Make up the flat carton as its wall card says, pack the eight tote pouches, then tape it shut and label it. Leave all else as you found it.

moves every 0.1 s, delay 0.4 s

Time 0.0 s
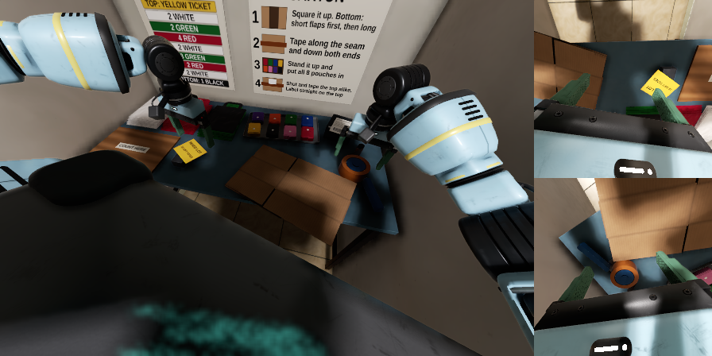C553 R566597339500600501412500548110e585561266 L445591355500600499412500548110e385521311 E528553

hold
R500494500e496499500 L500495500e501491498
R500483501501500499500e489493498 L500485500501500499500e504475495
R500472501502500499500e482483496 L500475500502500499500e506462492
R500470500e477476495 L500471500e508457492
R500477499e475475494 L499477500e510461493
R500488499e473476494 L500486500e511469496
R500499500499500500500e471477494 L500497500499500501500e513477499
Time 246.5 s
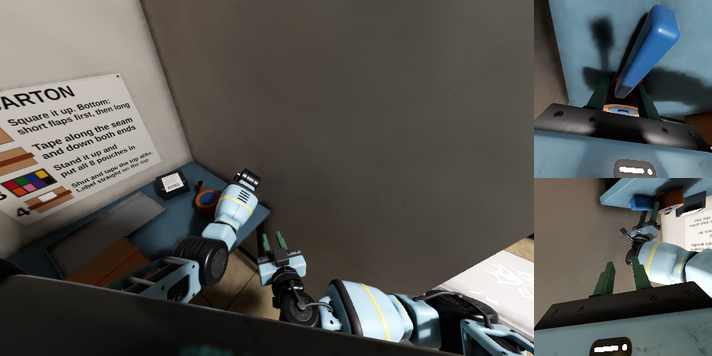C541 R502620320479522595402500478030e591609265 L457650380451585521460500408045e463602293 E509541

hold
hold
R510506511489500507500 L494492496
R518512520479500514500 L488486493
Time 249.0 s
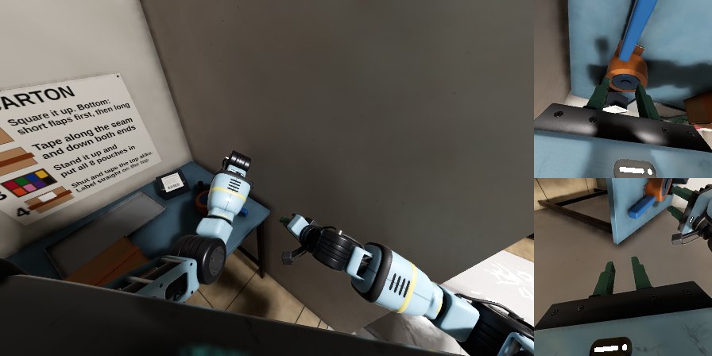C541 R515629337462558572438426526030e602607259 L451637380454586520461500408045e461602294 E509541

B501504505
B502509510
B504514515
B505518520
B506522524
B506526528
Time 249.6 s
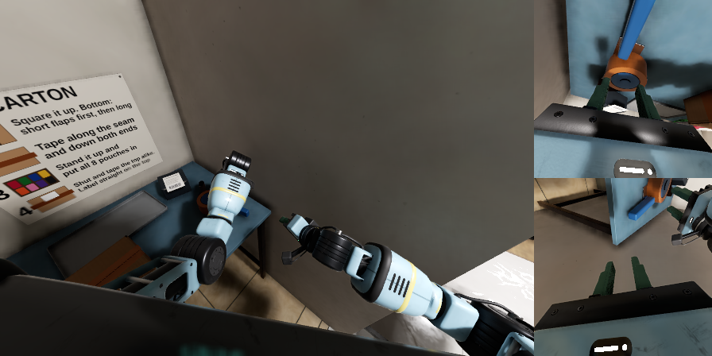C541 R515629337462558572438426526030e602607259 L451637380454586520461500408045e460602295 E508541

B507529532
B508532536
B509535538
B509536539
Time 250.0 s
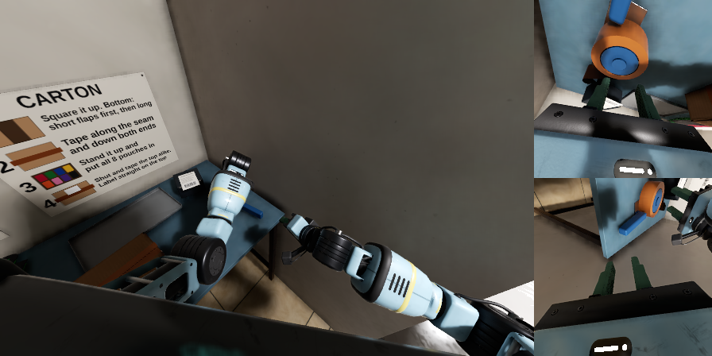C541 R515629337462558572438426526030e602607259 L451637380454586520461500408045e461602294 E508541

B509537541
B509538542
B509539542
B509538542
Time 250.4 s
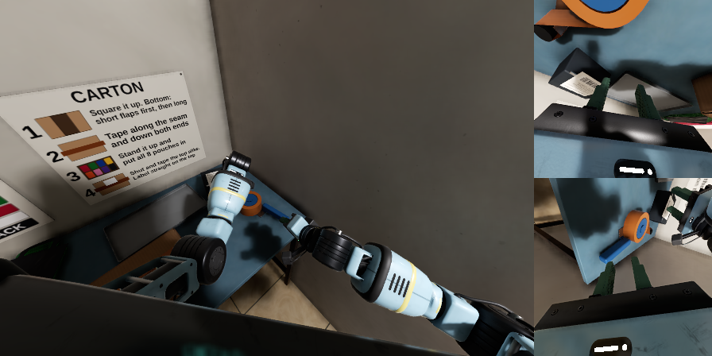C542 R515629337462558572438426526030e605607256 L451637380454587520461500408045e464602294 E509541

B509537541
B509535539
B508533536
B508530533
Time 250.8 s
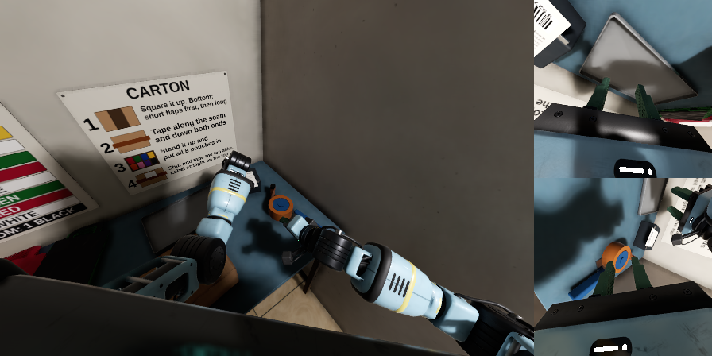C542 R515629337462558572437426526030e605607256 L451637380454587520461500408045e464602294 E509541

B507527530
B506523526
B505519522
B504515517
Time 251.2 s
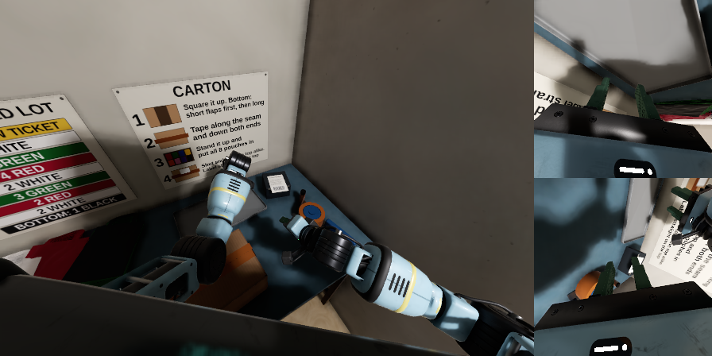C541 R515629337462558572437426526030e603607258 L451637380454587520461500408045e461602294 E509541

B503511512
B502506506
hold
hold
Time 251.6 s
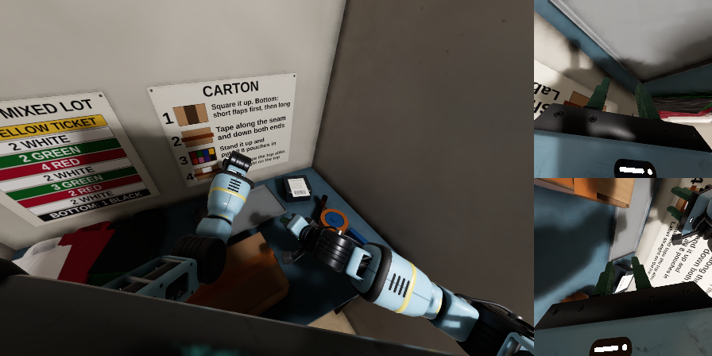C541 R515629337462558572437426526030e603607258 L451637380454587520461500408045e461602294 E509541

hold
hold
hold
R511505513496505509500 L499501502
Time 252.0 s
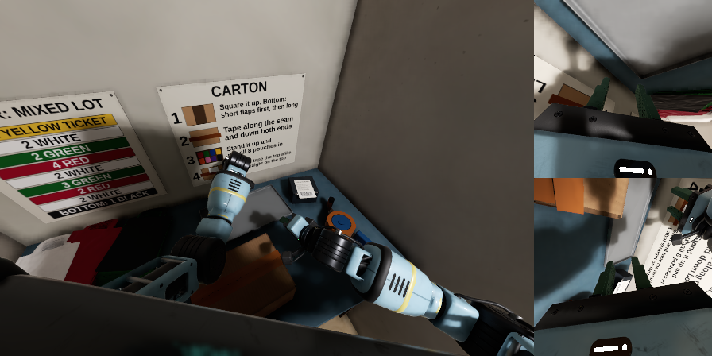C541 R515629337462558572438426526030e602607259 L451637380454586520461500408045e461602294 E509541

R524510526492510519500 L499501504
R534514534491511522500 L500501504500500499500
R538515538493511521500e511495495 L500501504
R539516539494510519500e510492500 L498501503
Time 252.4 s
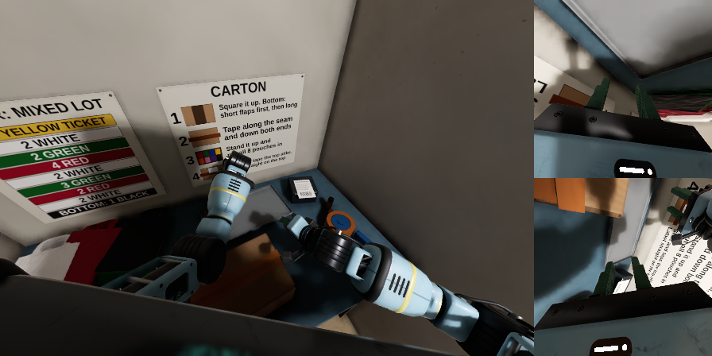C541 R517629339461557572442424529030e603607258 L451637381454586520461500408045e461602295 E509541

R539515538496509518500e508490505 L498500502
R539515538497508516500e507487510 L498500502
R537514536497507514500e505483515 L498499502
R524508523499504508500e503488511 L499500501499500499500
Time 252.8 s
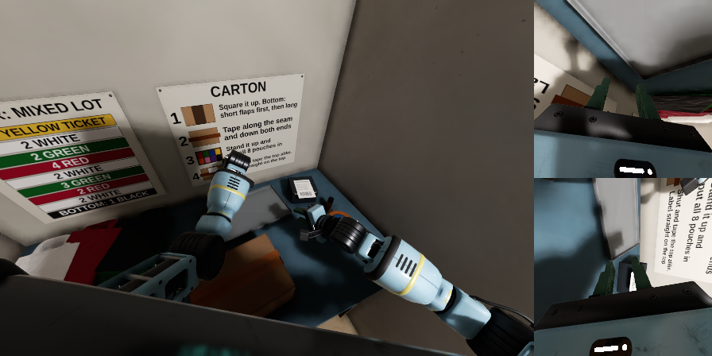C541 R532636354455552572473415545030e607605256 L450638382454587520461500408045e461600296 E509541

R509502508
L499500499500500500500
R499499499500500500500
L500500500
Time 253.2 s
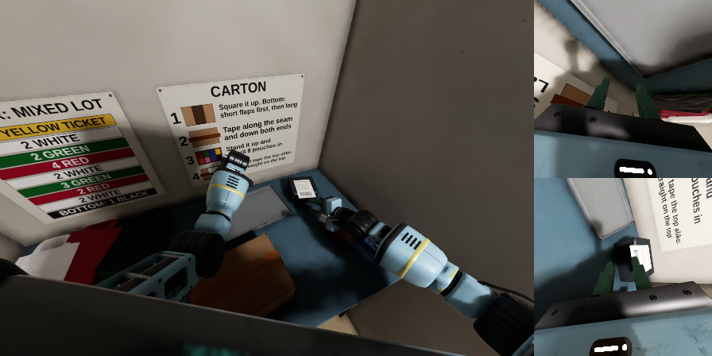C541 R547641368452546575495413550030e609599261 L450637383455587519461500408045e460600297 E509541

R501500500
R508498503
R514497507499500500500
R507500514
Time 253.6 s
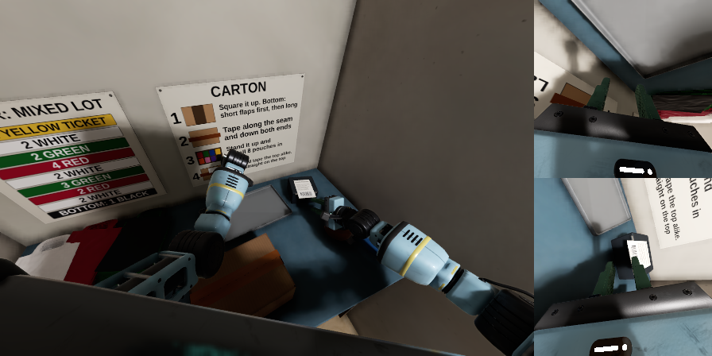C541 R547641368452546575495413550030e610599261 L450637383455587519461500408045e460600297 E509541

R495504518
R487506519
R488505518
R490503515
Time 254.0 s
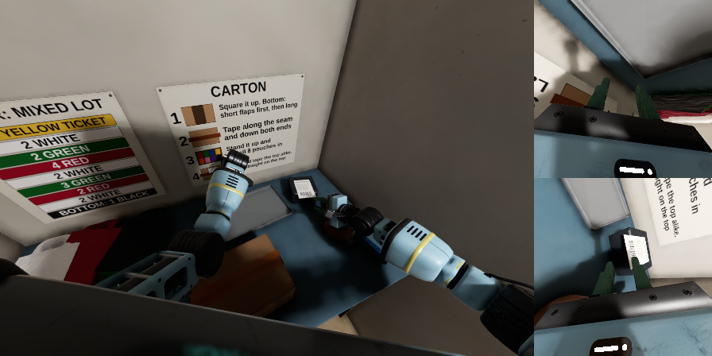C541 R550640371452546575496414550030e611595264 L450637383455587520461500408045e460600297 E509541

R492502512
R495501507
R499500503
hold
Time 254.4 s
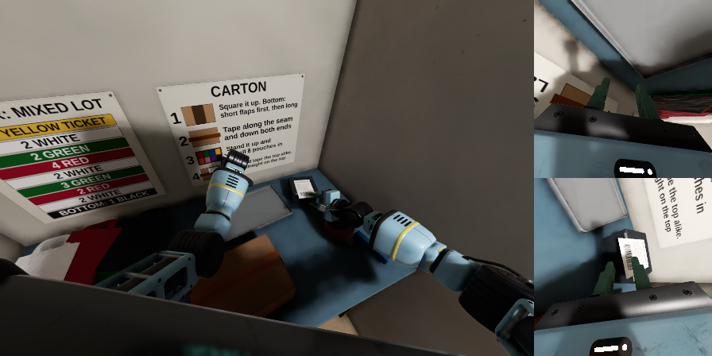C541 R546642379452546575495414550030e604594271 L450637383455587519461500408045e460600297 E509541

R500500500500500500470
hold
hold
hold
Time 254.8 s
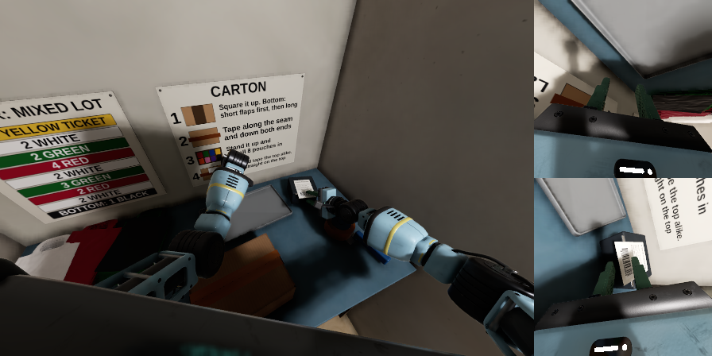C541 R544643381452546575495414550030e602593273 L450637383455587519461500408045e460600297 E509541

hold
hold
hold
hold
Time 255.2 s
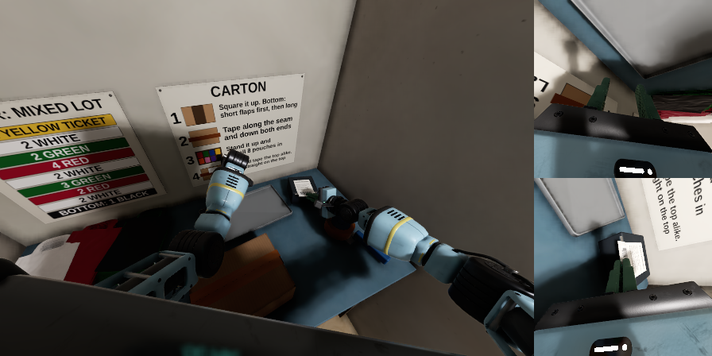C541 R544640382452544576496412548000e602593274 L450637383455587520461501408045e460600297 E509541

R501505488
R502497478
R502484473
R503470476
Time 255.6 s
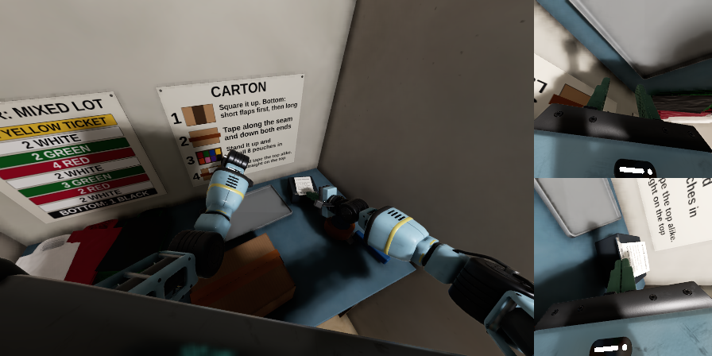C541 R544640382452543576496412547000e602593273 L450638383455587519461500408045e460600297 E509541

R502457480e521491486
R502457481e521488489
R501471489
R500491496
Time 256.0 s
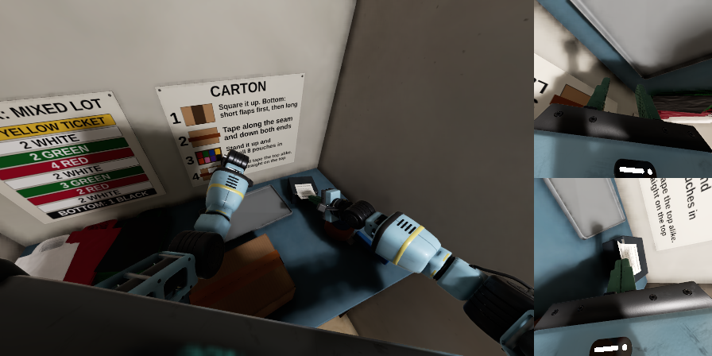C541 R545633372452546575495413550000e609597264 L450637383455587520461500408045e460600296 E509541

R500499500
hold
hold
hold
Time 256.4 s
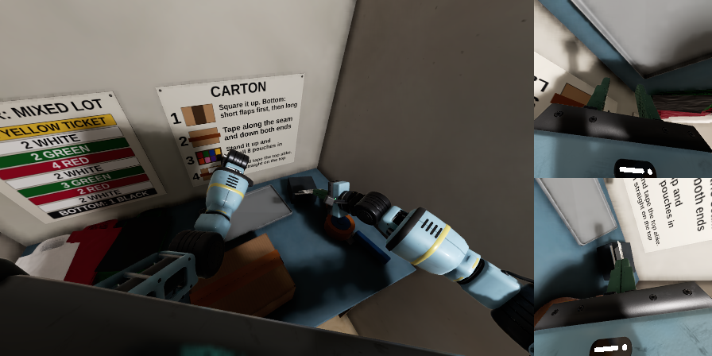C541 R546621367452546575495414550000e614594261 L450637383455587519461500408045e460600297 E509541

hold
R501501500
hold
hold
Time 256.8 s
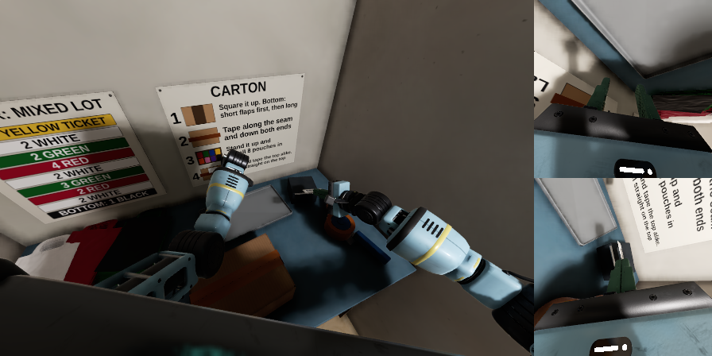C541 R546621367452546575495414550000e614594261 L450637383455587520461500408045e460600297 E509541

hold
R484497490500489500500 L497498501501500498500
R470494479500479500500 L494496502502500495500
R466491474500475499500e505481510 L491495502502500494500
R464490470499473499500e498492509 L489496502502500495500
